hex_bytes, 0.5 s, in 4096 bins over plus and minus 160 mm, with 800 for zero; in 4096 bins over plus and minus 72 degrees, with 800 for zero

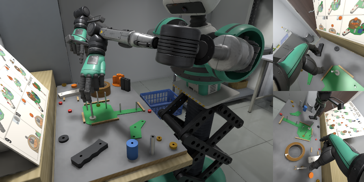R -256 229 851, 0 100 0, 0 0 -100, 72, tips 15 -12 123, 16 106 124, 6 44 75, -10 40 66, -21 39 60. L -165 279 558, -6 100 -2, 3 2 100, 56, tips 15 -12 124, 24 -82 125, 6 -84 125, -10 -40 66, -21 -39 59. Base. Camera 440, 0 43 90, 100 1 0

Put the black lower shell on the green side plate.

80080080080080080040680080080080080080080080080080080080080080080078A31087980D7AB42A65A8008008008008008008008008008008007F2800800800800800800
